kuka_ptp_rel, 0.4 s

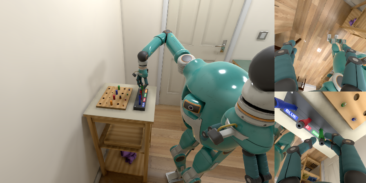R joints 88 116 -79 137 -79 74 -71, 291 -382 959, 0 -1 -100, 36 -93 1, 21, tips 0 -19 146, 12 19 147, -12 18 147. L joints 27 127 15 106 -47 103 -60, 318 371 1203, 0 0 -100, 0 -100 0, 126, tips 0 75 145, 12 -74 147, -12 -74 147. Torso joints 458. Base. Camera 562 499 1525, -21 -81 -55, -97 26 -1

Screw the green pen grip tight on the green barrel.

R: PTP_REL {A1 -0.01, A2 1.19, A3 -0.09, A4 0.33, A5 -0.04, A6 -0.55, A7 -51.06}
R: GRIP(21.0)
L: PTP_REL {A1 0.38, A2 -0.08, A3 -0.01, A4 -0.03, A5 0.00, A6 0.23, A7 0.10}
